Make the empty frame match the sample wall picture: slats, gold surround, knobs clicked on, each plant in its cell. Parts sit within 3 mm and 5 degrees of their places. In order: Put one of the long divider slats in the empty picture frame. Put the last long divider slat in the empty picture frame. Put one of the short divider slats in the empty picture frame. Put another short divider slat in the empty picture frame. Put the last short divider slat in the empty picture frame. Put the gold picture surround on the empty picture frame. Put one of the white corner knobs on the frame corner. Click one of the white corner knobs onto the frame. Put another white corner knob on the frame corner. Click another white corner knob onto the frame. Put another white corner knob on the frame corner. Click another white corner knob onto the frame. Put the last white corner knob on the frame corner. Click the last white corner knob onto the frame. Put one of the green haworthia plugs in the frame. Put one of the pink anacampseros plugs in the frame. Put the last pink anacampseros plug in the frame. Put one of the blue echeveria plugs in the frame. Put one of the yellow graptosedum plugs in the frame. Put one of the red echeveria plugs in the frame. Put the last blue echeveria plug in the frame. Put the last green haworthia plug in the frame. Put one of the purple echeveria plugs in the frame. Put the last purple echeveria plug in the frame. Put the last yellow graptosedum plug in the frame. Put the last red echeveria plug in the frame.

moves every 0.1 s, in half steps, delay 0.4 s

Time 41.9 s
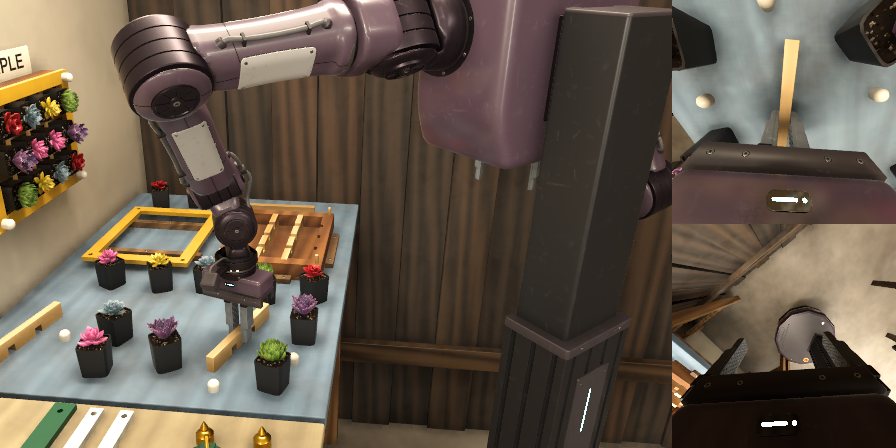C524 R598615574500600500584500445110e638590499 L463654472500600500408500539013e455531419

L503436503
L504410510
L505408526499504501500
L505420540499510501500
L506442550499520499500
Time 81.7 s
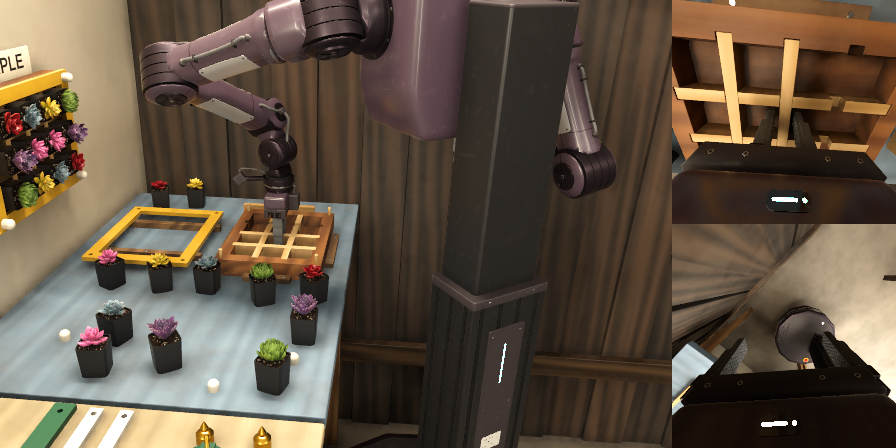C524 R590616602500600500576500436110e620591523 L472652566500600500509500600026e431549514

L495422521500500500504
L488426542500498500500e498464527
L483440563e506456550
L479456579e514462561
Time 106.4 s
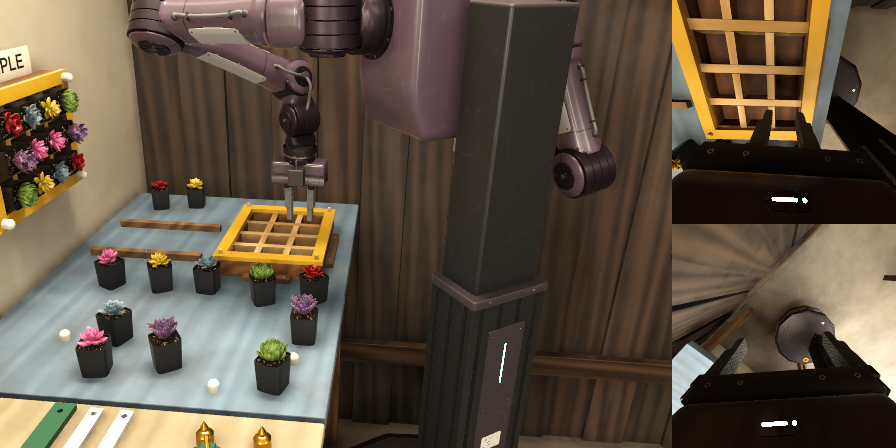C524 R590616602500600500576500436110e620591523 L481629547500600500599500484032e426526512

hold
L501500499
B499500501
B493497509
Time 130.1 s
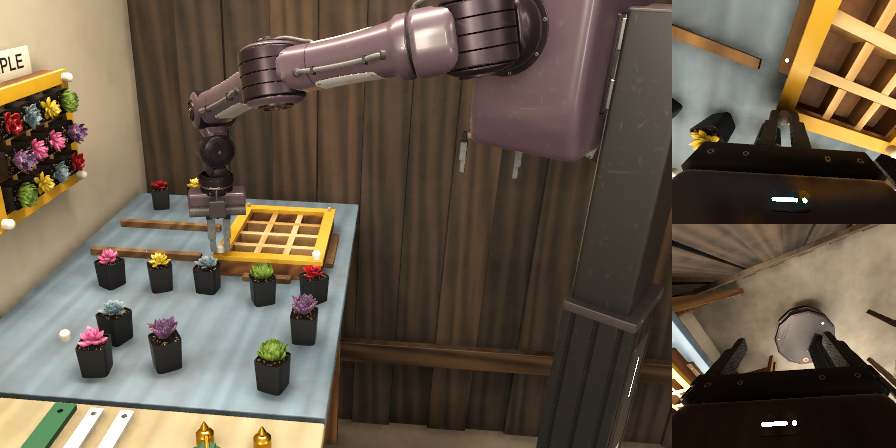C524 R593615589500600500595500468110e650590527 L444642535500600500599500517016e479542478

L503502497500500500510
L503502497500500500508
hold
hold
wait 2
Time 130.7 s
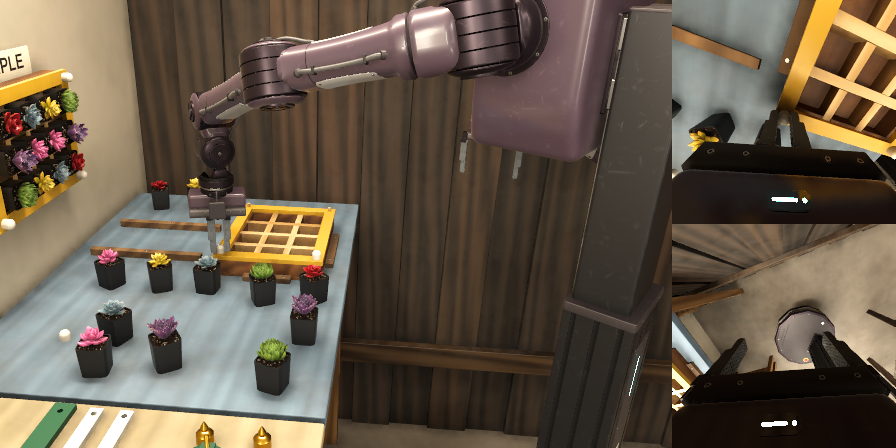C524 R593616589500600500595500468110e650591527 L444642535500600500599500517016e479542478

L503496500
L501488499
L501478499
L501474499
L503476497
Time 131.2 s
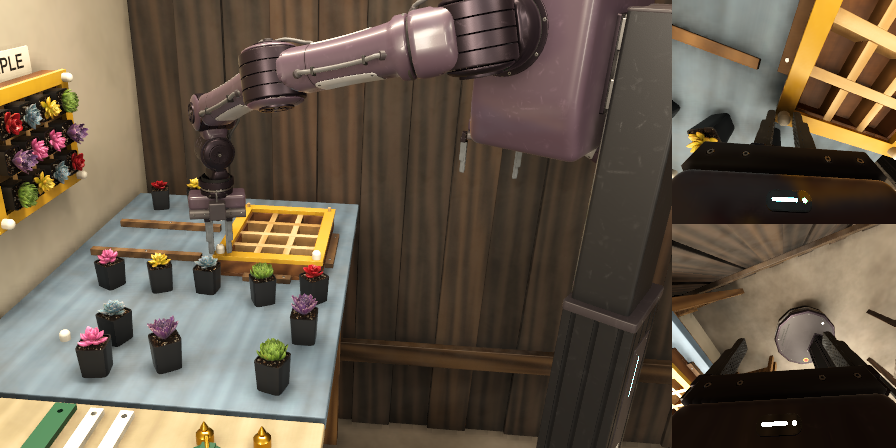C524 R593615589500600500595500468110e650591527 L444643535500600500599500517024e479542478

L503486497
L503494500
hold
L501498499500500500476
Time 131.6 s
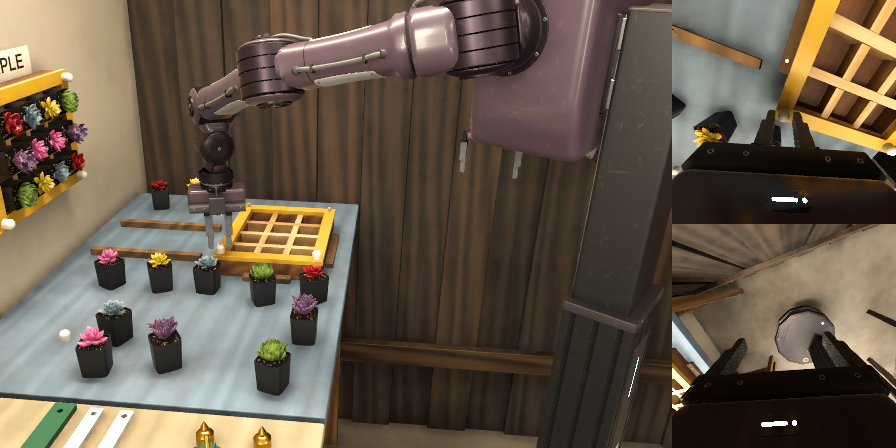C524 R593615589500600500595500468110e650590527 L444639535500600500599500517024e478540476

hold
hold
hold
hold
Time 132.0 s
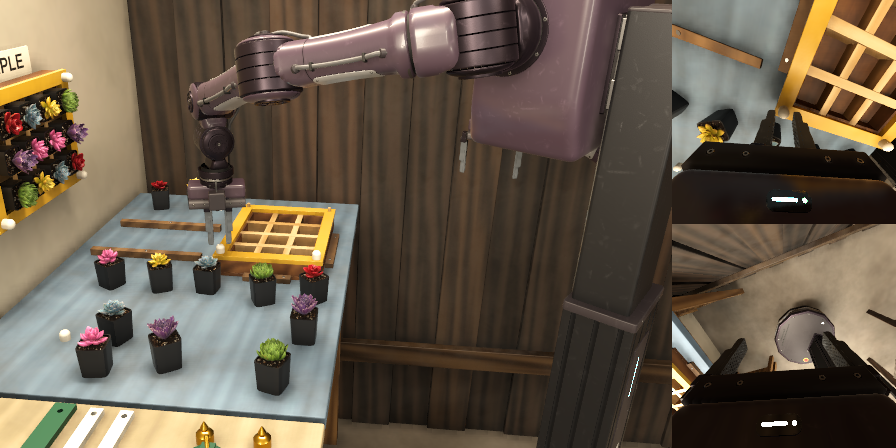C524 R593616589500600500595500468110e650591527 L444638535500600500599500517024e478540476

hold
hold
hold
hold
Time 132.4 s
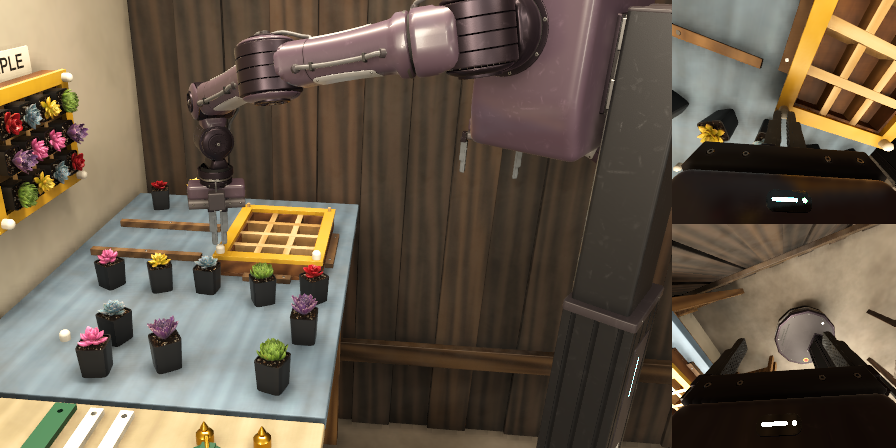C524 R593615589500600500595500468110e650590527 L444638535500600500599500517000e478540476

L503502500
L503506500
L501512499
L503516497
L503522497
L502526496
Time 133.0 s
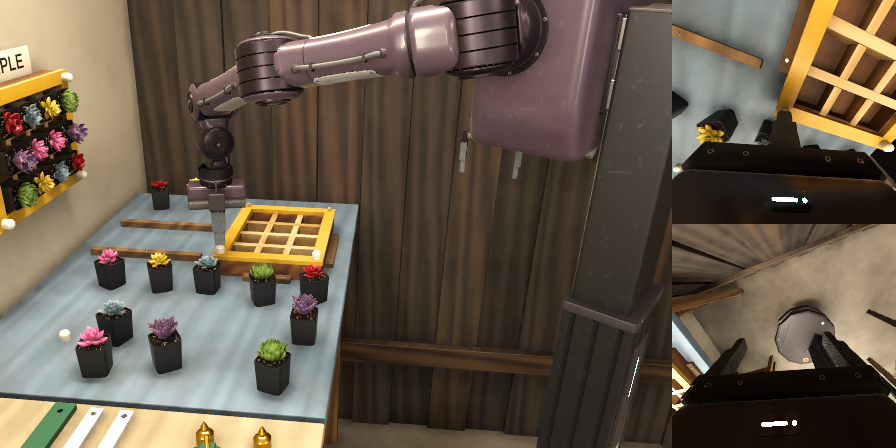C524 R593615589500600500595500468110e650590527 L444639535500600500599500517000e479540477

L502526496
L502528496
hold
hold
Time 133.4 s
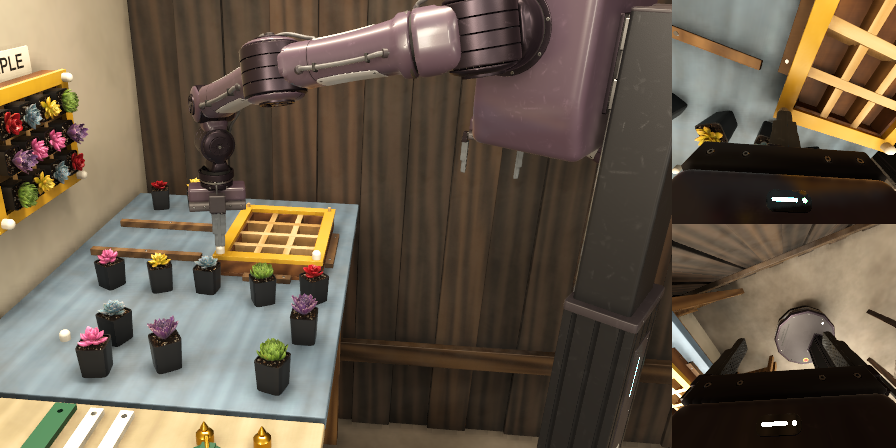C524 R593615589500600501595500468110e650590527 L444639536500600500599500517000e479541478

L503518494
L503504494
L503474494
L503440492500498500500
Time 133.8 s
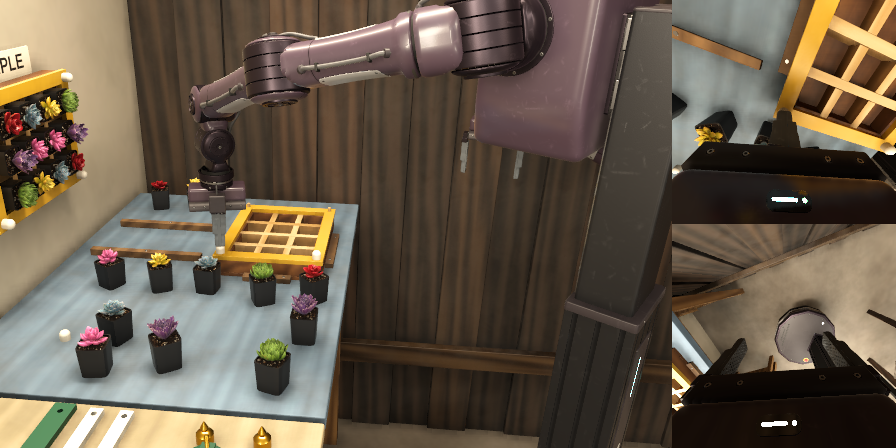C524 R593616589500600501595500469110e650591528 L444639536500600500599500517000e479541479

L505426473501494501500e480458453
L508442448501488501540e479458437
L509472425500484500540e485474426
L509494411499480499540
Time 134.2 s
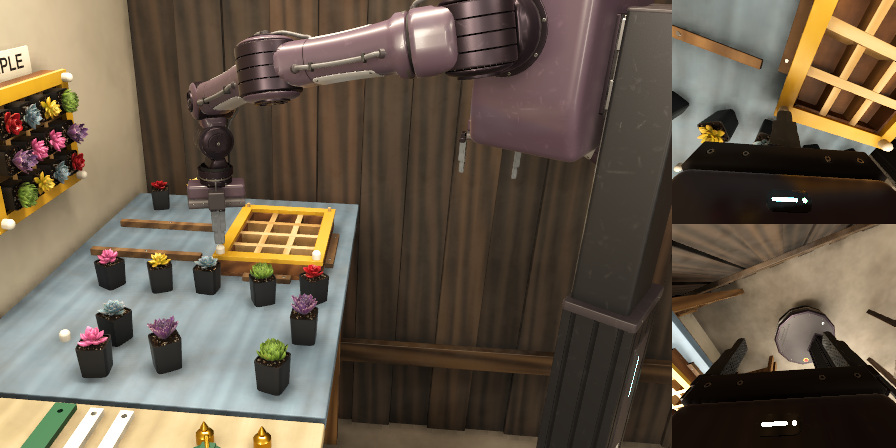C524 R592616590500600500595500468110e650591528 L443631535500600500598500518000e477538475

L509506405499478499540
L508508407501478499540
L509506411500478500534
L510504418500480500500
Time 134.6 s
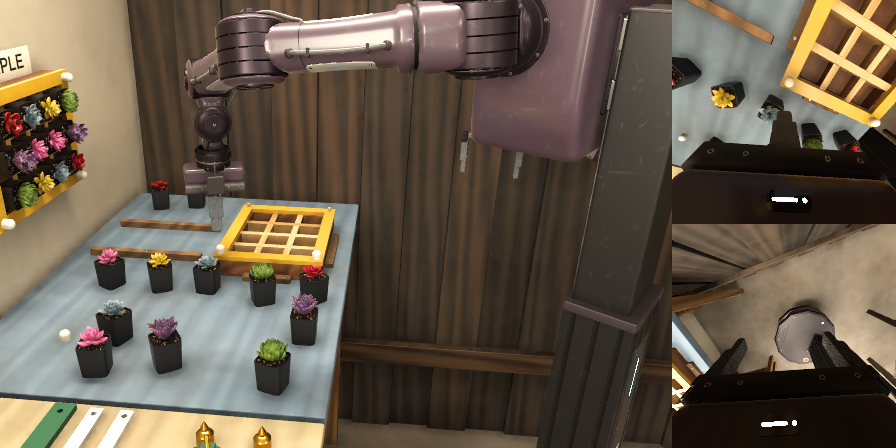C524 R593615589500600500595500468110e650591527 L445626520500600500596500529000e474531457

L508502442500488500500
L505502470500494500500
L502500490
hold
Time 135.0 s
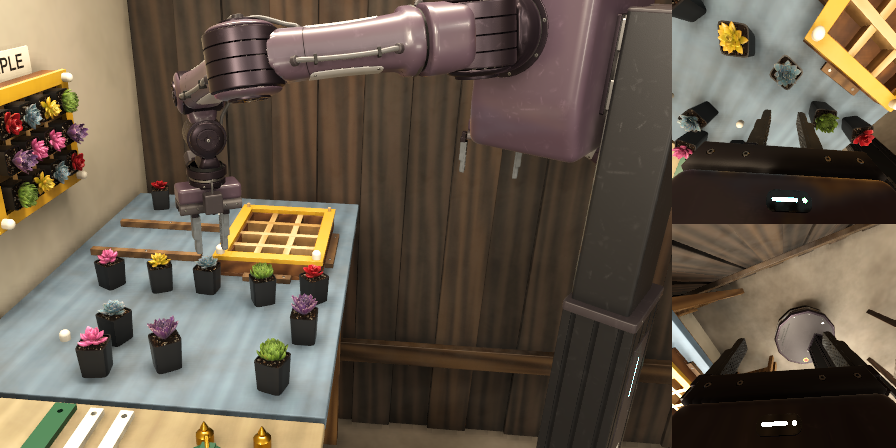C524 R593615589500600501595500468110e650591527 L447628498500600500589500546041e475531438

L503498500
hold
B501500499
B505503491
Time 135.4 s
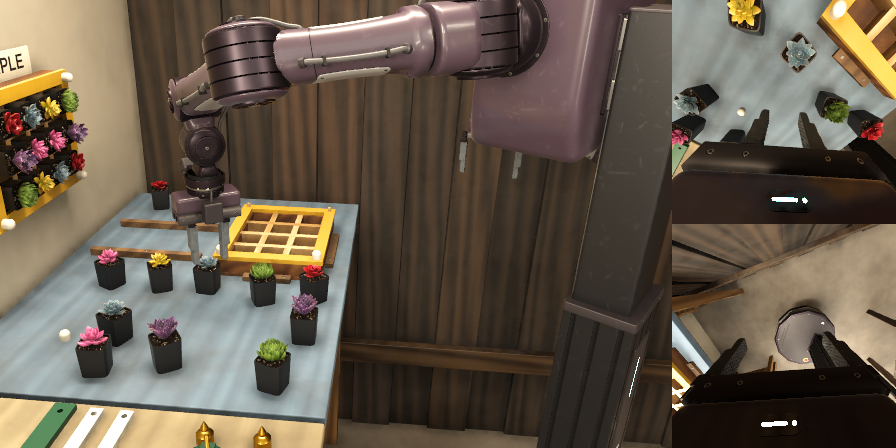C524 R593615589500600500595500468110e650591528 L447628496500600500588500547041e476531434

B512508476
B520513460
B527516447
B532518438
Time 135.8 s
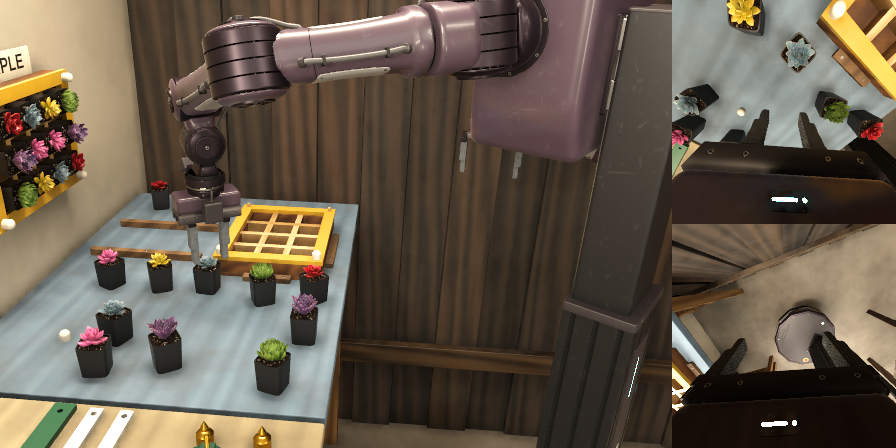C524 R594615589500600501594500467110e650591527 L446628499500600500589500545041e475531436

B534519434
B533519436
B530517442
B525514452
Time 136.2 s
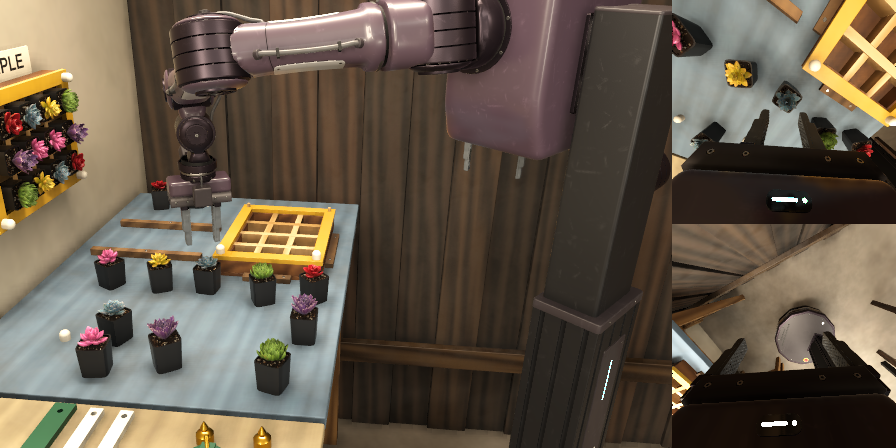C524 R596615591500600501588500453110e642591522 L437628523500600500595500532041e456531458

B518510465
B509506481
hold
hold
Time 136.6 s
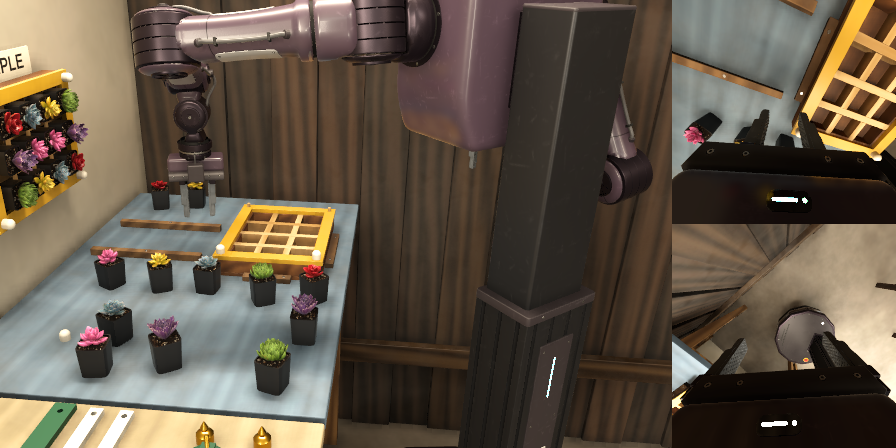C524 R600615594500600500578500437110e633591515 L430628558500600500599500513041e438531487

hold
hold
hold
hold
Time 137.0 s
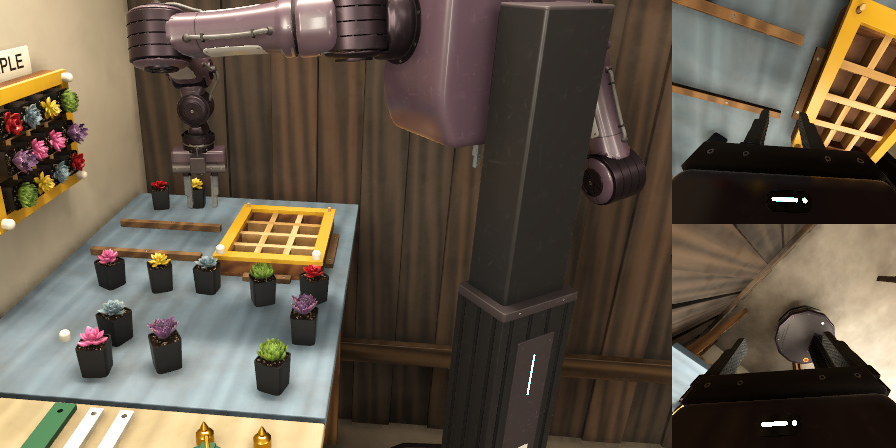C524 R601615593500600501576500436110e631590514 L430628561500600500599500511041e435531492

hold
hold
hold
hold
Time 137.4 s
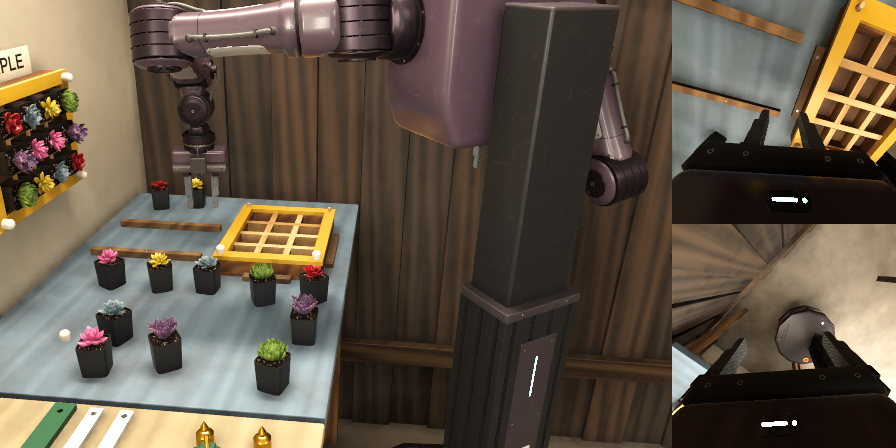C524 R600616594500600500577500436110e631591515 L430628561500600500599500511041e435531493

L500490494
L497482486
L489476463500498500500
L482474437500494500500
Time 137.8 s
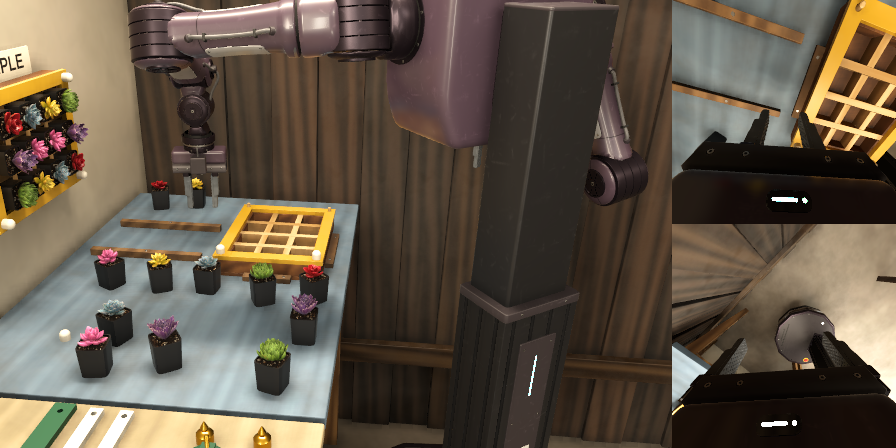C524 R600615593500600500577500436110e631591515 L430628561500600500599500511041e435531492

L475486416500492500500
L471502406500490500500
L469514405500490500500
L469518405500490500500
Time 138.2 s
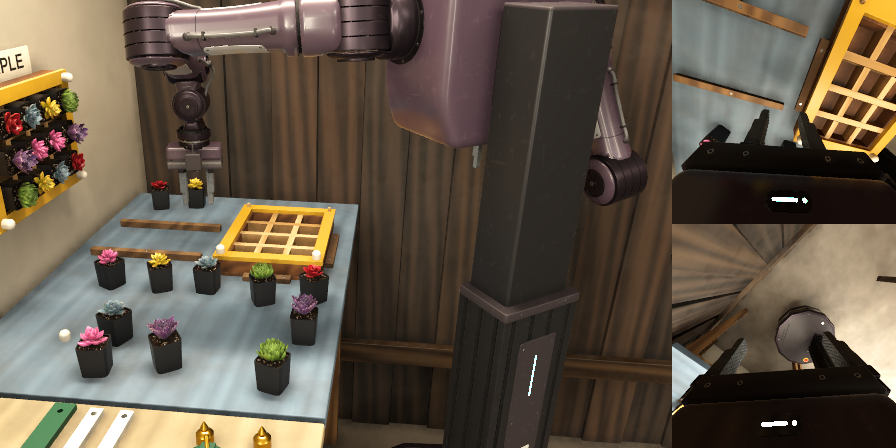C524 R600615593500600500577500436110e631591515 L427623551500600500599500514041e434529484

L468520406500490500500
L467522407500490500500
L462520409500490500500
L459520409500490500500
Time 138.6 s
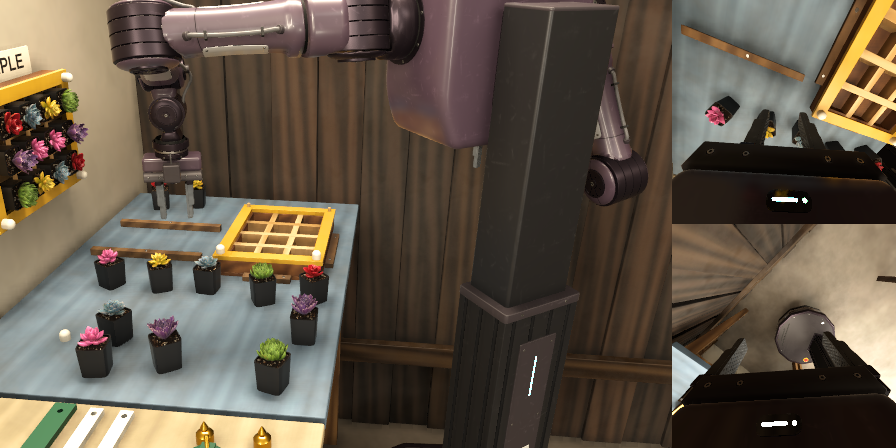C524 R600615593500600500577500436110e631591515 L420626532500600501598500521041e437528466

L458522410499490501500
L457522411499492501500
L452522413500492500500
L451522414500490500500
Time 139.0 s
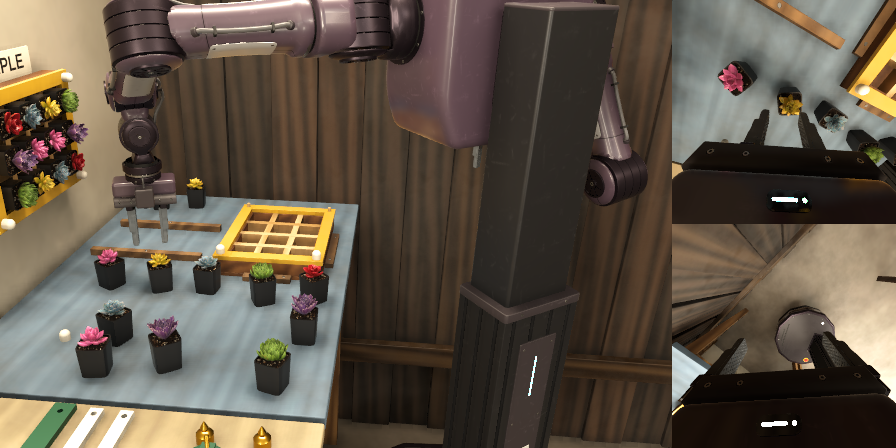C524 R600615593500600500577500436110e631591515 L412631512500600501596500528041e441526454

L449522415500490500500
L451524417500490500500
L454526423500490503500
L459528434500492503500
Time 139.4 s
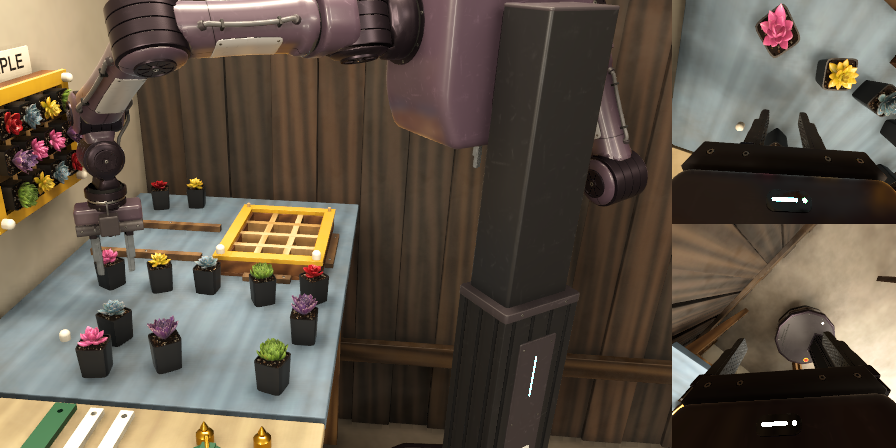C524 R600615593500600500577500436110e631591515 L399637490501600500593499536041e443524449

L473522454500496500500
L488514476
hold
L501498499
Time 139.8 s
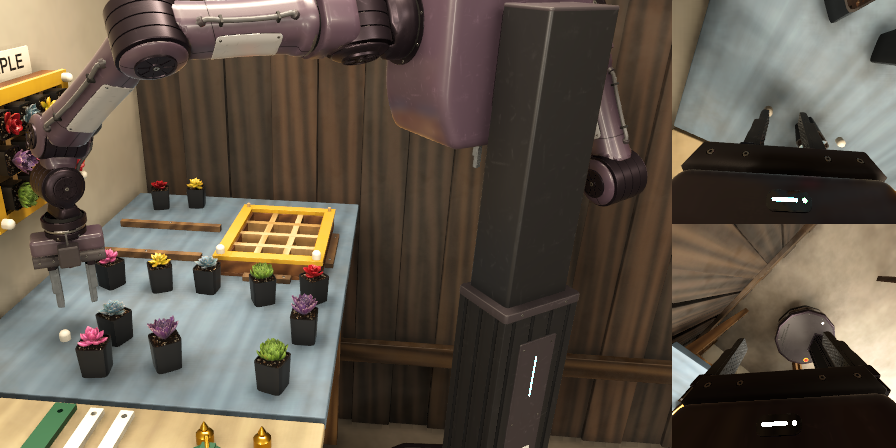C524 R600615593500600500577500436110e631591515 L389644474500600500591500542041e443526450

hold
hold
hold
hold
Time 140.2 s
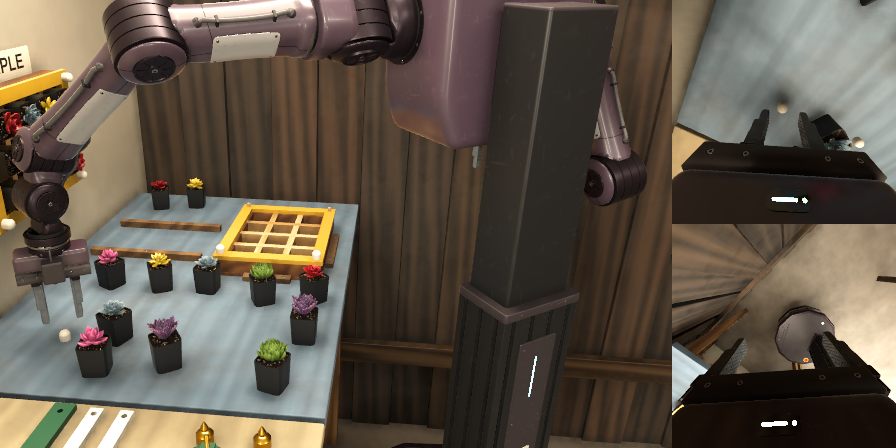C524 R600615593500600500577500436110e631591515 L388645472500600500591500542041e442527452

L503506500
L501516499
L502532496
L500542494
L501534499
L501520499
